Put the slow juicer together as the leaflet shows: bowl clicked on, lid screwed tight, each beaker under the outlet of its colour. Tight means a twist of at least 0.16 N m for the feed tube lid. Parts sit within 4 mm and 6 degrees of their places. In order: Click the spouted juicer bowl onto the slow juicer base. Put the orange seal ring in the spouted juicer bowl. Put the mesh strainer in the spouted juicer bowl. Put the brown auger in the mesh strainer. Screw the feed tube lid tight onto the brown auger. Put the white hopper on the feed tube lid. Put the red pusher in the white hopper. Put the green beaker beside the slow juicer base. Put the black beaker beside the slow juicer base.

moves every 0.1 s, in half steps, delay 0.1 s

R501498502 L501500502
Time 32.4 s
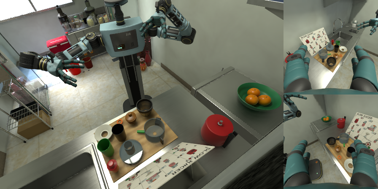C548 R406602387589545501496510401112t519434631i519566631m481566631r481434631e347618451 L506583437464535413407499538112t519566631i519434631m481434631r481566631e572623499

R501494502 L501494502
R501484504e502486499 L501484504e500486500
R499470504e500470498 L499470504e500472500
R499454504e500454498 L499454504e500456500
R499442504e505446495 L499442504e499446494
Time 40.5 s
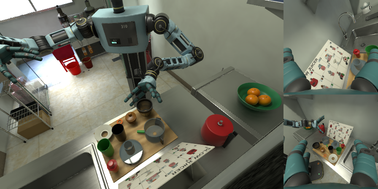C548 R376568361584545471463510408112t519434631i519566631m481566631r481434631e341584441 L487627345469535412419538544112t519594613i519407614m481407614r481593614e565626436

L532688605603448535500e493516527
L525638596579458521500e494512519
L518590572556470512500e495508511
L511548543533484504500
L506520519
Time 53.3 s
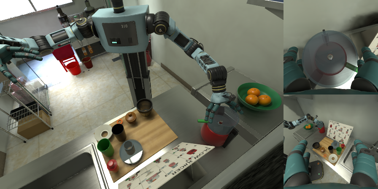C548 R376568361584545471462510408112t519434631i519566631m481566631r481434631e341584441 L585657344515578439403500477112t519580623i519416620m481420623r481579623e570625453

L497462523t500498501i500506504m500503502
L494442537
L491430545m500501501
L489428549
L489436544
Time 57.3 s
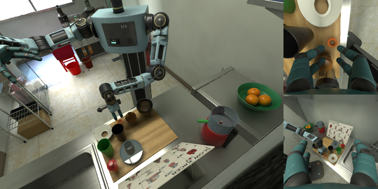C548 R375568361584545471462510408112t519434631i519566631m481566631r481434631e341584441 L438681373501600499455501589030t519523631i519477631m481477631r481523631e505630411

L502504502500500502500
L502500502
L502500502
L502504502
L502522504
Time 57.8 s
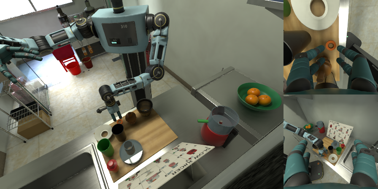C548 R376568361584545471463510408112t519434631i519566631m481566631r481434631e341584441 L438682373500600500456500590030t519523631i519477631m481477631r481523631e505630412

L504542504
L504558504
L504562504
L502558504
L502548504
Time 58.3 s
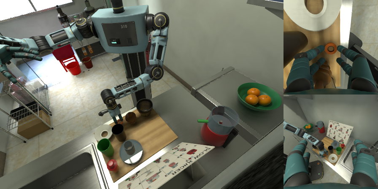C548 R376568361584545471462510408112t519434631i519566631m481566631r481434631e341584441 L438693373500600500456500590030t519523631i519477631m481477631r481523631e503632414

L502530502
hold
hold
hold
hold
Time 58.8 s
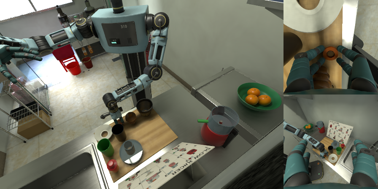C548 R375568361584545471463510408112t519434631i519566631m481566631r481434631e341584441 L438698373500600500456500590030t519523631i519477631m481477631r481523631e502632414

hold
hold
L504498502
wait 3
Lt500495500i500505500m500505500r500495500
hold
Lt500495500i500505500m500505500r500495500
Lt500495500i500505500m500505500r500495500
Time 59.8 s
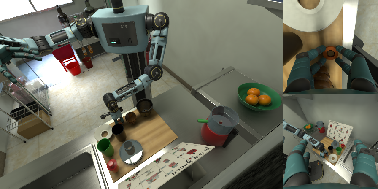C548 R375568361584545471463510408112t519434631i519566631m481566631r481434631e341584441 L438698373500600500456500590021t519518631i519481631m481481631r481519631e503632414

Lt500495500i500505500m500505500r500495500
Lt500498499i500503499m500503499r500497499
Lt500496498i500507497m500507497r500493497
Lt500493497i500510496m500510496r500490496
L502486502m500510497r500490497
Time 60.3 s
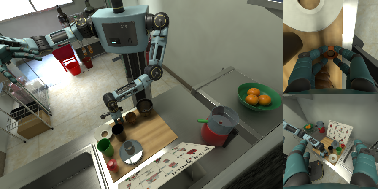C548 R375568361584545471462510408112t519434631i519566631m481566631r481434631e341584441 L438698373500600500456500590010t519513630i519487630m481487630r481514630e503632414

L502462502500498500500t500495499
L506428503500496500500e516492484
L513396505500492500500e524490479
L532382502500490500500e534490480
L556382500502486500500e544494483
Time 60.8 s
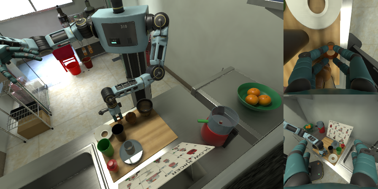C548 R375568361584545471463510408112t519434631i519566631m481566631r481434631e341585441 L439684373499600499453501588009t519513630i519487630m481488630r481513630e506632413

L582394493502484500500
L599408487502484500500
L613420481502484498500e584480476
L618430479502482498500e601462466
L624438476502480498500e615444463
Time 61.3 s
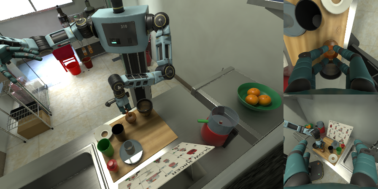C548 R376568361584545471463510408112t519434631i519566631m481566631r481434631e341584441 L460662370499600499442500582009t519513630i519487630m481488630r481513630e525629408

L626444474502480500500e619434470
L630448473502480500500e621424480
L630452473502478500500e618418491
L632456473502478500500e613414503
L634460473502476500500e601426519
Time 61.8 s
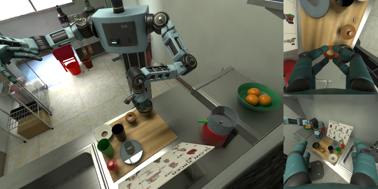C548 R376568361584545471463510408112t519434631i519566631m481566631r481434631e341585441 L488651364499600499430500572009t519513630i519487630m481488630r481513630e552613405

L634464473502478500500e584442531
L634468473502478500500e573454538
L634472473502478498500
L634474473502478498500
L634478473500478498500
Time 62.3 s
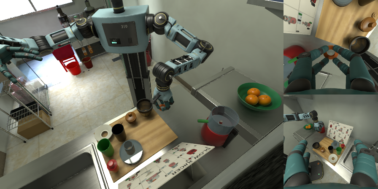C548 R376568361584545471462510408112t519434631i519566631m481566631r481434631e341585441 L517644358499600500419499559009t519513630i519487630m481488630r481513630e569602414

L634482473500478498500
L636486473500480498500
L636488473500480498500
L634492473500482498500
L634496475500482498500
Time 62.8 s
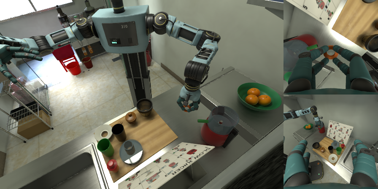C548 R376568361584545471462510408112t519434631i519566631m481566631r481434631e341585441 L547641351499600500411499546009t519513630i519487630m481488630r481513630e577595422

L634500475500482498500
L634506475500484498500
L630514475500486498500
L624522478500488498500
L603528482500490498500
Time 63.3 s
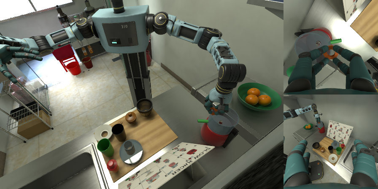C548 R376568361584545470462510408112t519434631i519566631m481566631r481434631e341585441 L576643345499600501406499535009t519513630i519487630m481488630r481513631e577593422

L571532490
L540526496
L516514498
hold
hold
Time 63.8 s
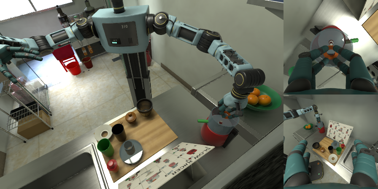C548 R376568361584545471462510408112t519434631i519566631m481566631r481434631e341584441 L586648343499600501405499532009t519513630i519487630m481488630r481513631e575595419

L498500502500498498500
hold
hold
L498498504
L498498504
hold
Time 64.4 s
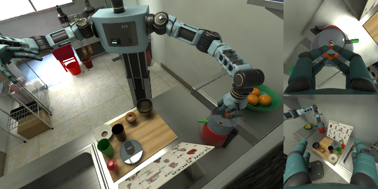C548 R376568361584545471462510408112t519434631i519566631m481566631r481434631e341584441 L586648343500600501405500531009t519513630i519487630m481488630r481513631e576595419

L498508504
L494524505498500500500
L494544505
L496556504e496510500
L498562504
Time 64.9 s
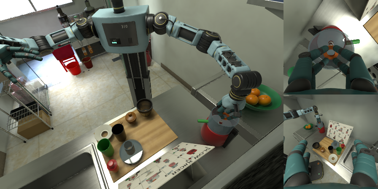C548 R376568361584545471462510408112t519434631i519566631m481566631r481434631e341584441 L585653344500600500405500531009t519513630i519487630m481488630r481513631e575596420

L498562502
L498556502
L498544502
L500532504
L498524504
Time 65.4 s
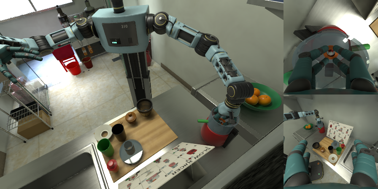C548 R376568361584545471462510408112t519434631i519566631m481566631r481434631e341584441 L585665343500600500405500531009t519513630i519487630m481488630r481513631e573600419

L500516504
hold
L500502502
hold
hold
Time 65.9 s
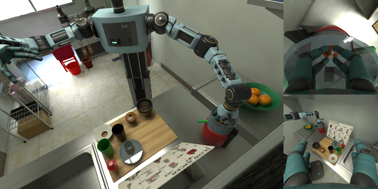C548 R376568361584545471462510408112t519434631i519566631m481566631r481434631e341584441 L585668344500600500405500531009t519513630i519487630m481488630r481513630e573601419

hold
hold
L496500502
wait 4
Lt499497499i500507498m500506498r500494498
Lt499500500i500502499m500501499r500499499
Lt499504500i500497500m500496500r500504500
Lt499506501i500495501m500495501r500505501
Li500494501m500494501r500506501
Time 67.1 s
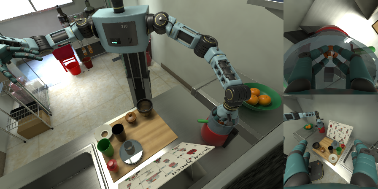C548 R376568361584545471462510408112t519434631i519566631m481566631r481434631e341584441 L585668343500600500405500531012t518514630i519486630m481486630r481514630e573601419

Li500496501m500496501r500503501
L498490504m500498500
L498474504
L498452504t501501500
L500428504
